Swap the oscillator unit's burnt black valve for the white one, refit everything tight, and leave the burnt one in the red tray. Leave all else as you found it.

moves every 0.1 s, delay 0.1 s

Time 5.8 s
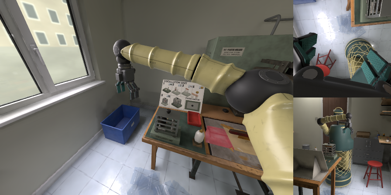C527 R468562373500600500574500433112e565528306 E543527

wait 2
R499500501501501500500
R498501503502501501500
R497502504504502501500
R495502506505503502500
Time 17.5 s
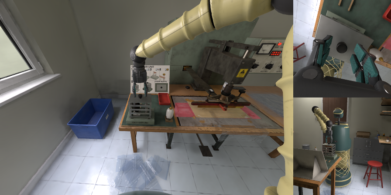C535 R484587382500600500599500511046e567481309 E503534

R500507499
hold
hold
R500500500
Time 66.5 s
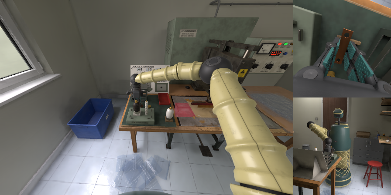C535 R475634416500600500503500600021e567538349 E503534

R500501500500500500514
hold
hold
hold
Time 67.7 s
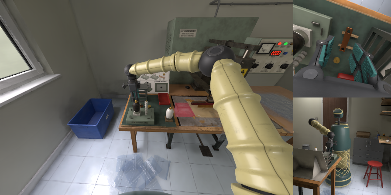C535 R471614411515599500503500600052e561527346 E503534

R477462464499500463508e414475481
R484477455499500467500e429480480
R491495448499500473500e449485482
R503513455499500481500e472493489
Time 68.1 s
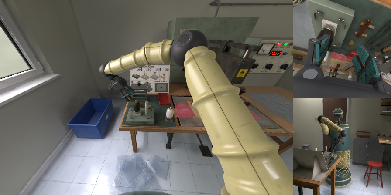C535 R464601394559581499503500600068e530516338 E503534

R513524469499500488500e490500497
R517525485e501504503
R514520494499500498503e505505505
R508511498
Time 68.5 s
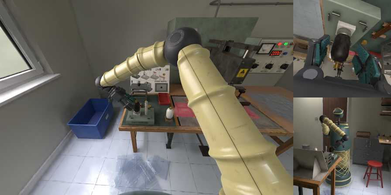C535 R469610383570571498502500600068e524514336 E503534

hold
hold
hold
hold
R504505500500501500496
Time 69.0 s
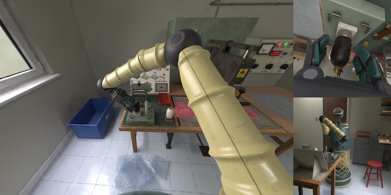C535 R470612383571571498502500600071e525515337 E503534

R507510500500501500493
R509513500
R508511499500500500495
R505506499
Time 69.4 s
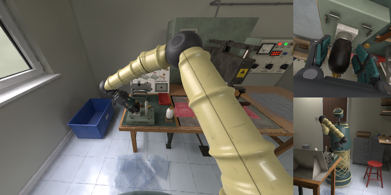C535 R473616383571571497503501600064e526516338 E503534

R502502500500500500483
hold
hold
hold
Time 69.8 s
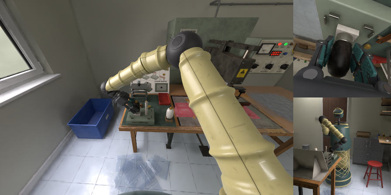C535 R474617383571571497503501600048e526517338 E503534

R500498500
R500493500501500500490
R500484500e505494497
R501473502500500500500
R504465506500501501500
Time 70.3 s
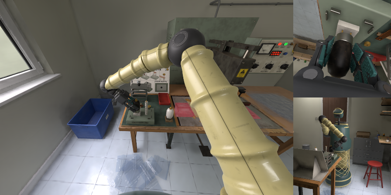C535 R474613383571571498503500600048e528515337 E503534

R509465518506506506500
R517469531513512511500e531485495
R527476542516515514500e541490498
R532482544516516515500e544492498
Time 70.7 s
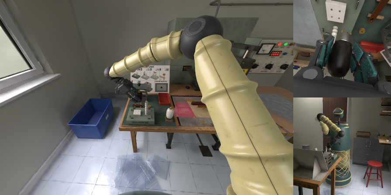C535 R480599393562579499516489598048e536508334 E503534

R532489537518517517500e547491496
R531496529521519519500e551489492
R535502526522520520500e557489489
R540505527523521521500e560491486
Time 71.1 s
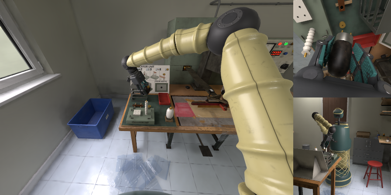C535 R493595408540591509547471584048e555504332 E503534

R543506528524522522500e561494484
R543506527524522522500e558496482
R544506527524522522500e553496481
R543507527523522521500e546497481
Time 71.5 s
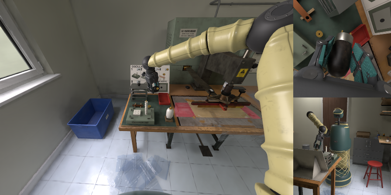C535 R511598421517593532580468551048e580502326 E503534

R539506525523521521500e536497482
R535507523522520520500e527497484
R530515523519517517500e517503494
R526526525515514514500e510512505
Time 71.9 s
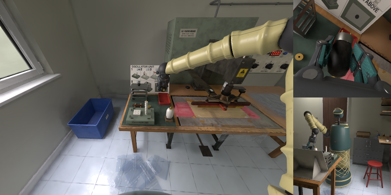C535 R528601432504582558598485515048e596501319 E503534

R519538525512511511500e506521515
R513544521510509509500e505530521
R506537512507506505500e504527518
R502526504
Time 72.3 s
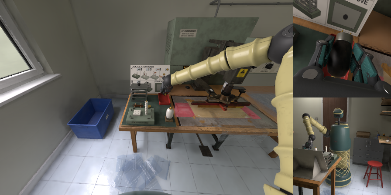C535 R536617442502572570600499498048e600509324 E503534

R499512500
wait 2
R500499499
R500500499
R500504500
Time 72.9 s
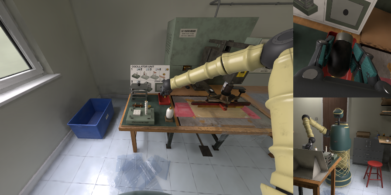C535 R536622443502571571600500497048e600514327 E503534

R500510500
R500516500
R500520500
R499517500
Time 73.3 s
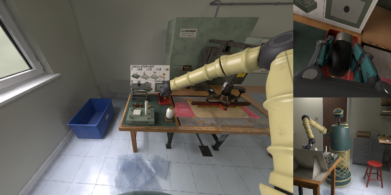C535 R536626443502571571600500497048e601516329 E503534

R499511499
R500505498
R500501499
hold
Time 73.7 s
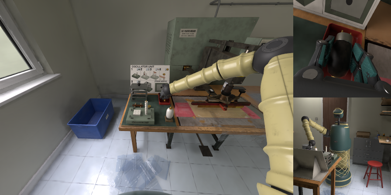C535 R536631443502571571600500497048e601520331 E503534

hold
R500501500500500500515
R500501500500500500508
hold
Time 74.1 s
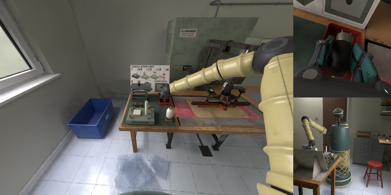C535 R536631443502571570600500497053e601520331 E503534

hold
hold
hold
R500496499
R500488498
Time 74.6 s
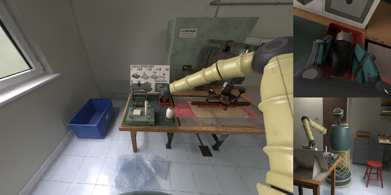C535 R536632443502571570600500497056e601520331 E503534

R499476495
R499463490
R500459484497500500500e508474478
R501467478489500501500e514483480
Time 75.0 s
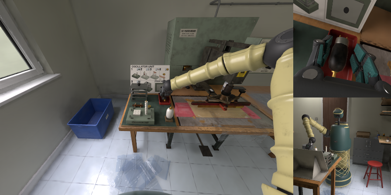C535 R536620440502571570600500497056e601513327 E503534

R501478475482501501500e519496486
R500481473479500501500e519502490
R499477465476500501500e517500490
R499472455472500501503e515499490
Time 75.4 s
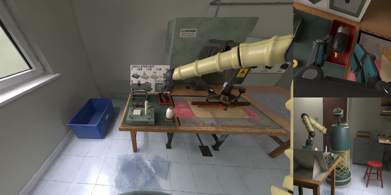C535 R537609428502586550600500497056e609509319 E503534

R499473445471500501500e514499489
R499478439472500501508e513498488
R499486435478500501500e514495485
R498494435486499501503e517493480
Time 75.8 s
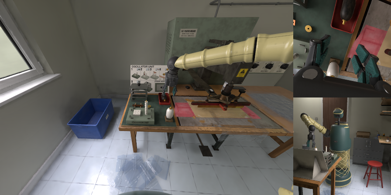C535 R537599404500599514600500497064e615508314 E503534

R498501439490500500500e517494480
R499504449492500500500e514497484
R499509466494500500500e510500491
R500514482e505503499
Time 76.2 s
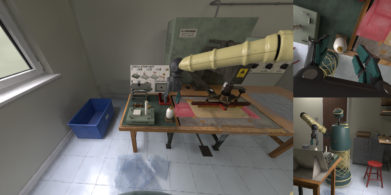C535 R536599380500600502600500497068e622505305 E503534

R500513493
hold
hold
R499500499
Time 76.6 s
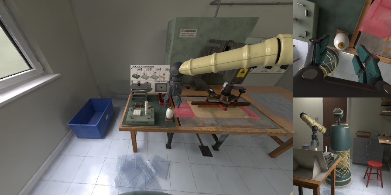C535 R536603377500600500600500497068e624506305 E503534

R499506499
R499514499
R499525499e499508509
R500534500e499512512
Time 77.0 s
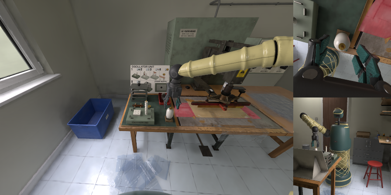C535 R536607377500600500600500497068e623507306 E503534

R500536500e498513513
R500532499501500500496e498511511
R499523499
R499515500
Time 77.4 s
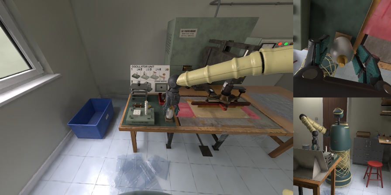C535 R536622377500600500600500497064e622512311 E503534

R500507500
hold
hold
hold
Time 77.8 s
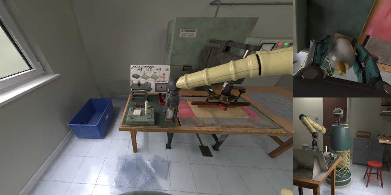C535 R536625377500600500600500497064e622513313 E503534

hold
hold
R500500500500500500478
hold
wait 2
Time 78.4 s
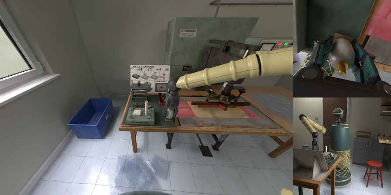C535 R536625377500600500600500497054e622513313 E503534

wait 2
R500496500500500500490
R500489500
R498478499e502493493
R496467498e501489490
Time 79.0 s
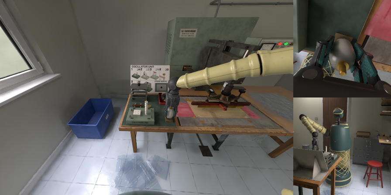C535 R536624377500600500600500497048e622512312 E503534

R486464493e494485491
R470470486e484483497
R455479481e473481505
R444486479e464482511
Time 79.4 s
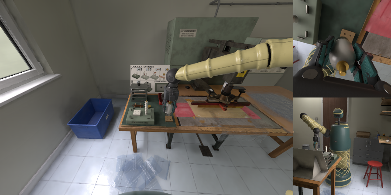C535 R530610374500600501600500497047e619506309 E503534

R438492481e456484516
R436496487e451488520
R435498494e448492522
R434500500e446497523
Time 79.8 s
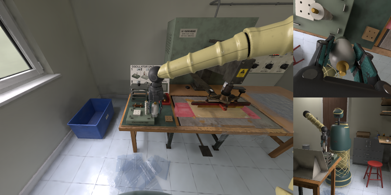C535 R504606366501600500600499497047e601499315 E503534

R442501508e450502522
R455501519e460507520
R472501530e473512518
R487502538e484515517
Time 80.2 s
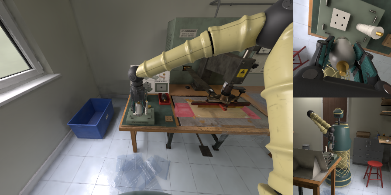C535 R482606368501600500600499497047e580499324 E503534

R496505534e492515514
R500510521
R501510509
R501504503
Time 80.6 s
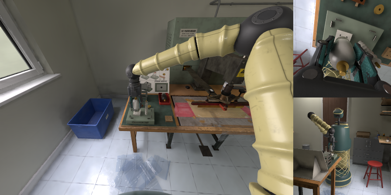C535 R476607381500600499600500497047e574505330 E503534

R500500501
hold
hold
R500500500
R500501500
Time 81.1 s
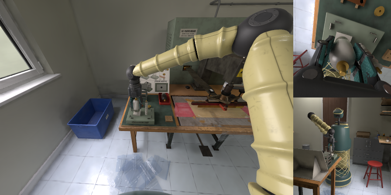C535 R476610383500600500600500497047e574505331 E503534

R500502500
R499502499
R499503499
R500504500
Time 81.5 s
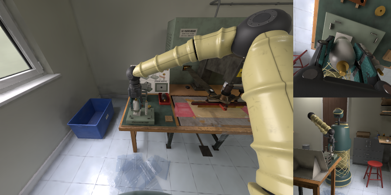C535 R476611382500600500600500497047e574505331 E503534

R500505500
R500505500
R499505500
R500505499
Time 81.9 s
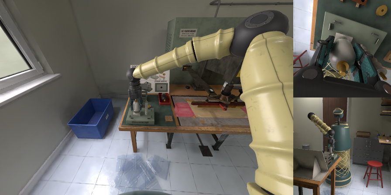C535 R476613383500600500600500497047e573506331 E503534

R500505499
R500504500
hold
R500499500
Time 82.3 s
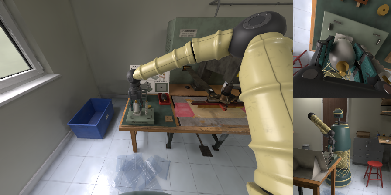C535 R476615383500600500600500497047e573507332 E503534

hold
hold
hold
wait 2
R499500500500500500514
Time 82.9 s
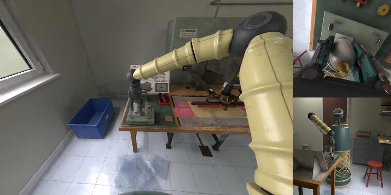C535 R476615383500600500600500497047e573506332 E503534

hold
hold
hold
hold
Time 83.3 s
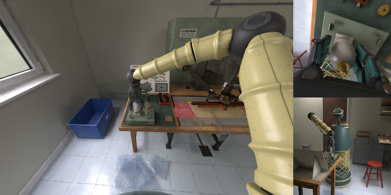C535 R476615383500600500600500497062e572506332 E503534

R500495499
R500488499
R500473500
R500458500e506486488
R500453502e506487488
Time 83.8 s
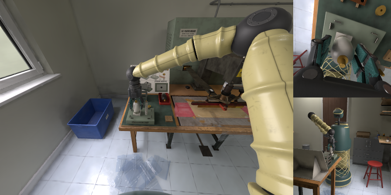C535 R476609382500600500600500497062e573504330 E503534

R500459504500499500495e504490491
R499473512499490500500
R498488521499475500491
R498500529500466500500e500526520
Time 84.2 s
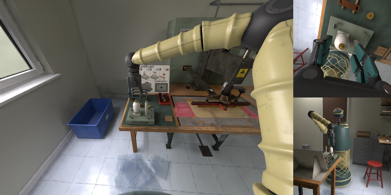C535 R476592385500600500600500503057e575500327 E503534

R498504533500462500495e499531523
R499506533500462500500e497531522
R498508532500462500497e495529520
R498514529500462500500e494529519
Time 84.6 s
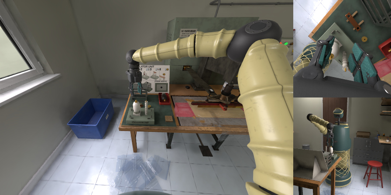C535 R475592398500600499584501554047e575512335 E503534

R499520528501462500500e495530518
R499531524501463500500e496533518
R499543520501463500500e497537519
R499548515500467500500e498535516
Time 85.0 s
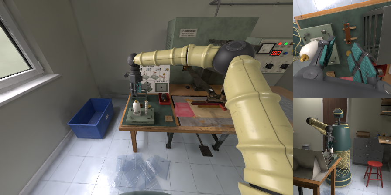C535 R475600410500600499542501591044e573526343 E503534

R500545511500474500496e499530512
R500536505501484500500e500522508
R500525501e501514505
R500514500e500507503
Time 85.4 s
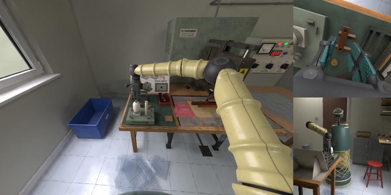C535 R475619415500600499504501600040e572539349 E503534

R500505500e500502501
hold
hold
R500501500
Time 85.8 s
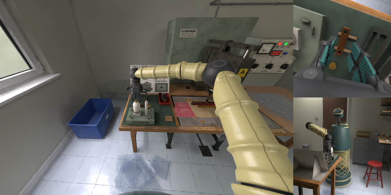C535 R475623416500600500503500600040e572541350 E503534

R499506500
R499512500
R499518500
R500522500500500500496
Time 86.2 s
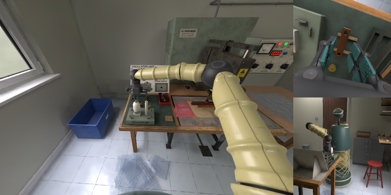C535 R475626416500600500503500600040e572542350 E503534

R500520499
R500513500e501510503
R500506500e502507502
Re502502500
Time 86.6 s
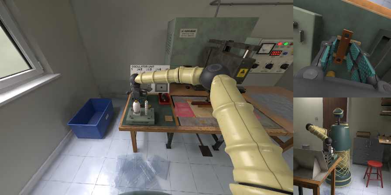C535 R475634416500600500503500600036e571546351 E503534

hold
hold
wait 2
R500500500500500500478
hold
